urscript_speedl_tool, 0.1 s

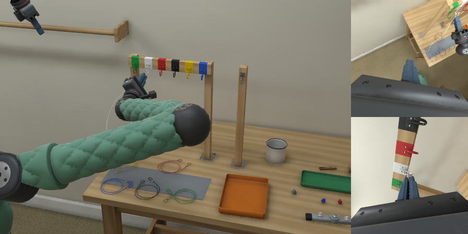R -139 720 1758, 24 -22 94, 49 87 8, 3. L -534 534 1786, 35 91 24, 56 0 -83, 0. Camera 1108, -1 46 89, 100 1 0

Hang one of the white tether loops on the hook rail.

speedl(in_tool([-0.011, 0.025, 0.002, 0.57, 0.04, -0.45]), a=5) # right
rq_move(255) # right
speedl(in_tool([-0.001, -0.001, 0.000, 0.00, 0.00, 0.00]), a=5) # left
rq_move(255) # left
